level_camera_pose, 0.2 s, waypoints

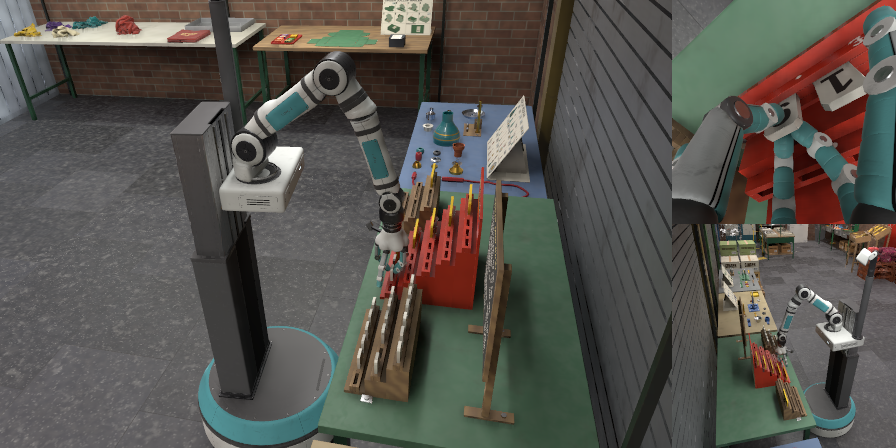R 134 1077 1423, 2 100 -3, 98 -2 -21, 12, tips 0 -14 146, 92 -30 144, 8 11 146, -8 11 146, -91 -30 144. Base. Camera 1144, -2 54 84, 100 5 0
R534769606502600497598498479012t500500500i500500500m500500500r500500500l500500500 B500500500

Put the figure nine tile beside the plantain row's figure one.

R534769606502600497598498479019t500495500i513496492m502503501r498503501l487496492
